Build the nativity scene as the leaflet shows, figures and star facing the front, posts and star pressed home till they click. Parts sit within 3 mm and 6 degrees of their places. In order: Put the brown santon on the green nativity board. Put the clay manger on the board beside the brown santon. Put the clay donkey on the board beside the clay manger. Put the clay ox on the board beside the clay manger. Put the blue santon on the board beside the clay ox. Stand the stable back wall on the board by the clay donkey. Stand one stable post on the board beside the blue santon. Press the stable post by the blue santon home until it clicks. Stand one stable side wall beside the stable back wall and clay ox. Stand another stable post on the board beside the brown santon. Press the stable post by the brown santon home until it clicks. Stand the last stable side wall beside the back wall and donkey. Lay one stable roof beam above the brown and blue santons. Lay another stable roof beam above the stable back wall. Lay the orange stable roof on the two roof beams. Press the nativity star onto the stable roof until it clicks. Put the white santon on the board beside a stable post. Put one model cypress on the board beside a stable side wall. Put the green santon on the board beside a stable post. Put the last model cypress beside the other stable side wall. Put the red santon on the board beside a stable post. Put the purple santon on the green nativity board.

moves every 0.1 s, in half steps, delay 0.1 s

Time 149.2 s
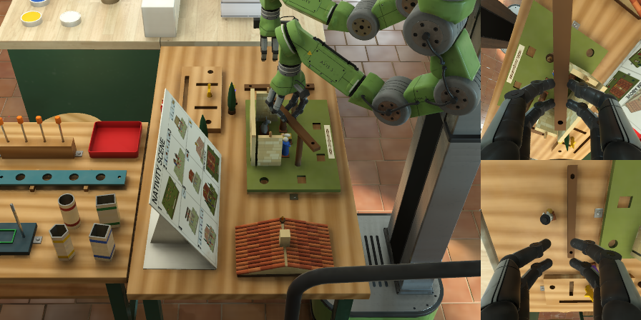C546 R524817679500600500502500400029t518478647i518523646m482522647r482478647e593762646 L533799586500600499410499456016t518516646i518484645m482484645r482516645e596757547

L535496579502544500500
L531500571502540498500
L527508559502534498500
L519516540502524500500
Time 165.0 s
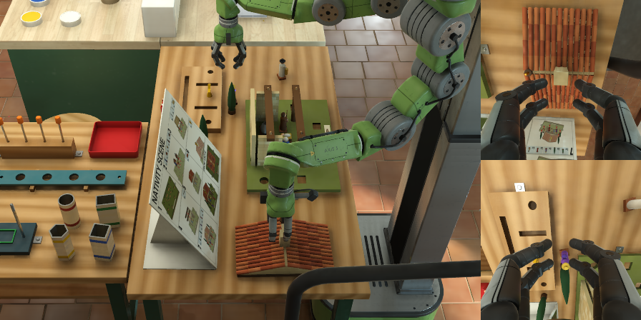C546 R491818667501600500600499500025t518479646i518521646m482521646r482479646e566752649 L525825498500600501503501400041t518528647i518471646m482471646r482529647e592766534

L502536500t500496499i500503500m500502500r500497500
L502522500t500490499i500508500m500508500r500492500
L502512500t500488499i500512500m500511500r500488500
Lt500495500i500510500m500511500r500490500
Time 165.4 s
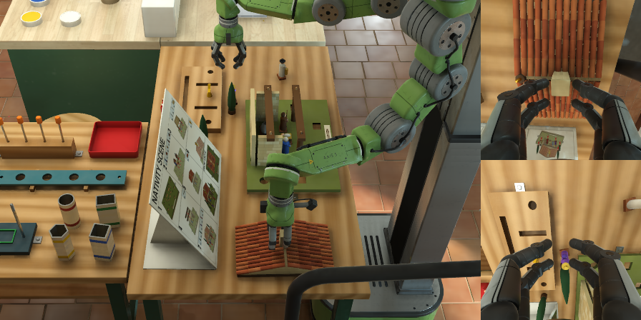C546 R491818667501600500600499500025t518479646i518521646m482521646r482479646e566752649 L525830498500600501503501400030t518522646i518476647m482475646r482524647e593768534

Lt500496500i500505500m500504500r500495500
L502500500t500501500i500499500m500504500r500497500
Lt500489496i500517494m500513495r500485494
L502500500t500478490i500532484m500528486r500471485
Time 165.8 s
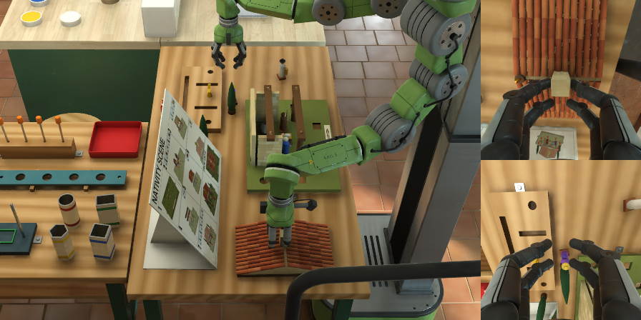C546 R491818668501600500600499500025t518479646i518521646m482521646r482479646e566752649 L525831498500600501503501400024t518519647i518479647m482483646r482517647e593768534

Lt500470484i500542474m500536477r500463476
L500494500500502500500t500472485i500540476m500526484r500475483
L494472504500508500500t500472486i500540478m500524486r500476486
L484442510500516500500t500473487i500539479r500477487
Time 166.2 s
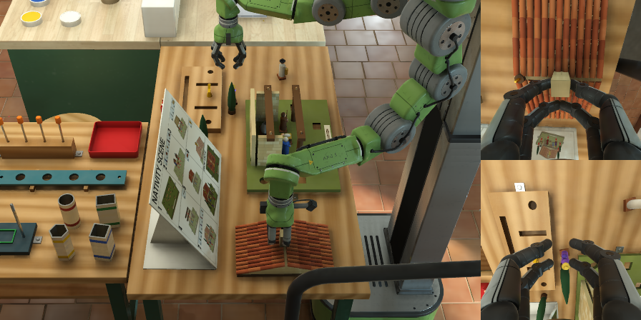C546 R491818667501600500600499500025t518479646i518521646m482521646r482479646e566752649 L524830498500600501501501400019t518517646i518482646m482494641r482504641e593768534

L474414516500524500500m500523487r500478487
L468396517500532500500t500475488i500538479m500522487r500479487
L466388517500536500500t500477489i500536481m500520489r500481489
L466388519500536498500t500479491i500533484m500517491r500483491
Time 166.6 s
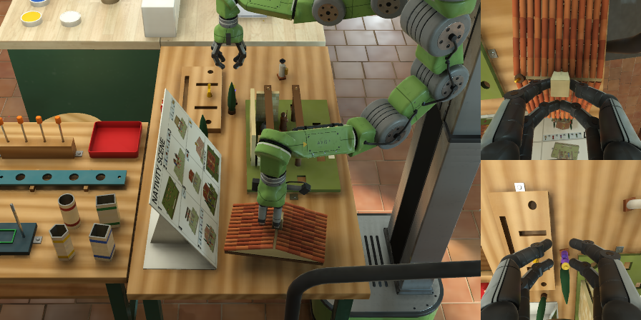C546 R491818667501600500600499500025t518479646i518521646m482521646r482479646e566752649 L518812501500600500482500402019t518516646i518481647m482494642r482504642e589763533

L465392527502536498500t500480491i500531485m500515492r500485492
L467396537502536498500t500481492i500530486m500514493r500486493
L471412559500534500500t500482492i500528487m500513493r500488493
L474432584500534500500t500483493i500527488m500512494r500489494
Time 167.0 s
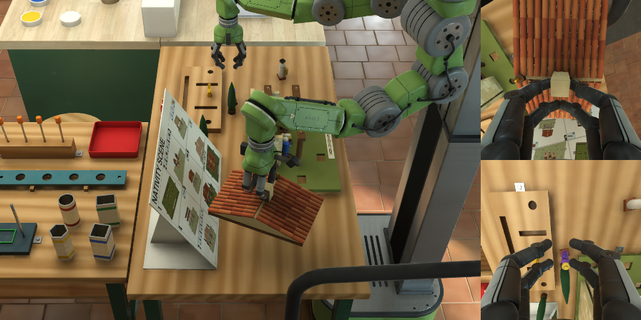C546 R491818667501600500600499500025t518479646i518521646m482521646r482479646e566752649 L511790508500600500458500409020t518517646i518481647m482494642r482504642e581752532

Re498502500 L480460602502536498500i500526489m500511495r500490495e492462526
L486480610502536498500t500484493e493478530
L490492614502536500500i500525489m500510495e495492530
L492496614502536500500t500484494r500491496e493498530
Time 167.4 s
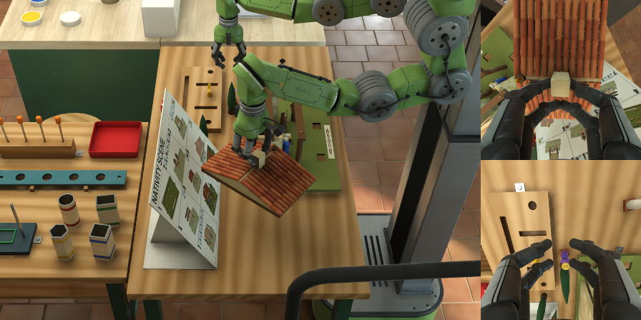C546 R491818668501600500600499500025t518479646i518521646m482521646r482479646e566752649 L507783529501600500436500423020t518517646i518481647m482493642r482505642e580745537

L496498614502536500500i500524490m500509496e491498530
L502498614502534500500t501485494e491498530
L510498612502534500500i500523490m500508496r500492496e495498530
L520498610502534500500t500486495i500521492m500507497r500493497e501498530
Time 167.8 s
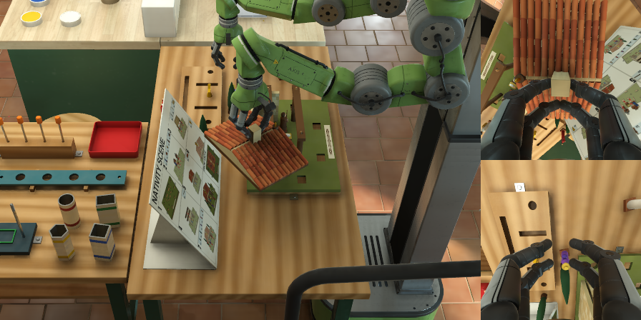C546 R491818668501600500600499500025t518479646i518521646m482521646r482479646e566753649 L506783554501600500418500442020t518517646i518481647m482493643r482505642e579745544

L534498609502536500500t500487495i500520492m500506497r500495497
L544496605502536500500m500505498r500495498
L550496603502534500500t500488495i500518493m500504498r500496498
L552498599500534500500t500489496r500497499
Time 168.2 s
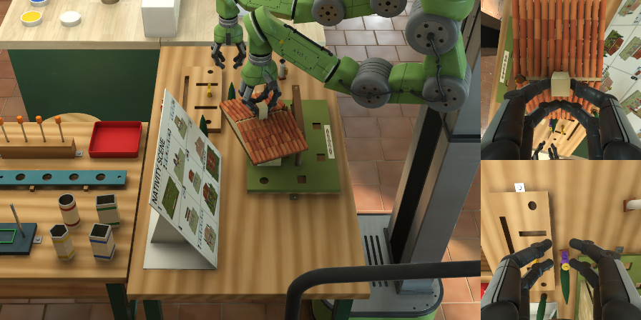C546 R491818668501600500600499500025t518479646i518521646m482521646r482479646e566752649 L514783577500600500406500465020t519517647i518481647m482493643r482505643e582745550

L552500593500534498500m500503499
L548500585502530498500
L541504573502526498500i500517494
L533510559502522500500
